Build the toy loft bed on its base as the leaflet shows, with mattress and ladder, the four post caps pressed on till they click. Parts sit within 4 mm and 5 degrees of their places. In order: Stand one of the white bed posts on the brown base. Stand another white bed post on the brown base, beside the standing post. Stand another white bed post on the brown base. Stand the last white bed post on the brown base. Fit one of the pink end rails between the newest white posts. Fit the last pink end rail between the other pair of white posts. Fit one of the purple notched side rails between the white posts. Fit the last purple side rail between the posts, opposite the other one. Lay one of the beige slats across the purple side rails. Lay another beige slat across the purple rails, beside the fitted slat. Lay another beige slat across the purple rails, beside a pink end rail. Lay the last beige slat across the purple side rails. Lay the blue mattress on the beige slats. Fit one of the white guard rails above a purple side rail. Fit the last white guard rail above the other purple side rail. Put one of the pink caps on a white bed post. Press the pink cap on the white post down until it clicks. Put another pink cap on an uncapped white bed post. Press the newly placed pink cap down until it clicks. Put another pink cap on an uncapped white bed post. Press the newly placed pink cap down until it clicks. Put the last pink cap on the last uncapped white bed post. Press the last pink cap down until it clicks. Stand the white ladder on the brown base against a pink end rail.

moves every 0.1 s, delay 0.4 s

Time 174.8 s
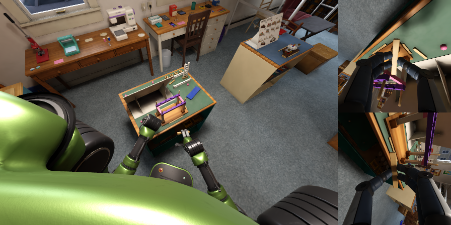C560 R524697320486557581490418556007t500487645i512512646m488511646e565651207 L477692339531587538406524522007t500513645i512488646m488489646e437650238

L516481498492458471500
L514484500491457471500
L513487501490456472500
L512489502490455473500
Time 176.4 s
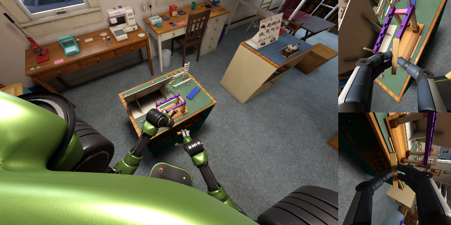C560 R524697320486557581490418556007t500487645i512512646m488511646e565651207 L496672345500571570574547451007t500513645i512488646m488489646e439652246

L504500515
L501499504498496496500
hold
hold
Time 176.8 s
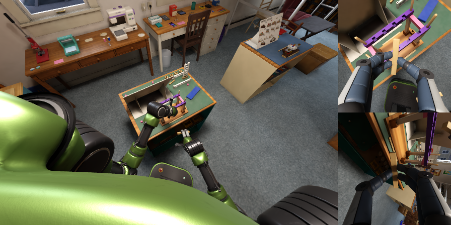C560 R524697320486557581490418556007t500487645i512512647m488512647e565651206 L500673356500583555599509486007t500513645i512488646m488489646e446654256

hold
L503503516491490491500
L507505532482480483500
L509507542476474479500
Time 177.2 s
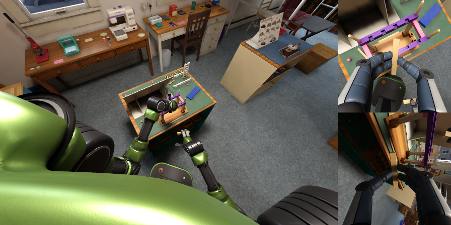C561 R524697320486557581490418556007t500487645i512512647m488512647e565651206 L501673360503587549600499497007t500513645i512488646m488489646e448654259

L508508541476474481500
L507509534479478484500
L505509527482481488500
L504511518487486492500
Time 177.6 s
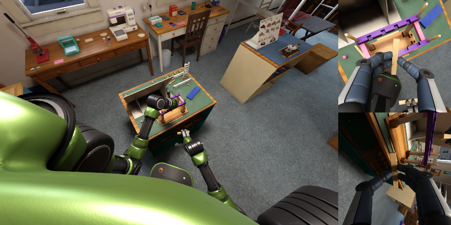C560 R524697321486557581490418556007t500487645i512512647m488512647e565651207 L502674364506590542599491507007t500513645i512488646m488489646e450654265

L503512513491490495500
L502510507495494497500
hold
hold
